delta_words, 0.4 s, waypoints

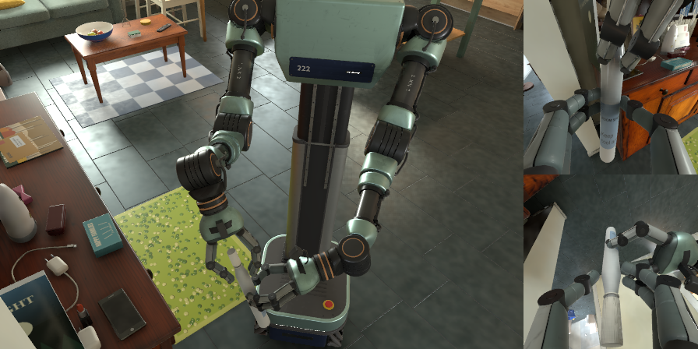R -38 734 540, 34 85 -40, 93 -23 30, 32, tips 0 -25 146, 12 24 147, -12 24 147. L -13 796 532, -94 27 -21, -18 14 97, 21, tips 0 19 145, 12 -19 146, -12 -19 146. Camera 1889, 1 65 76, 100 -1 0

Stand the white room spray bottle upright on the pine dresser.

R right 1 down 4 tipaway 0 close 25t500508500i500490500m500490500 L right 0 close 15t500476489i500522491m500522491
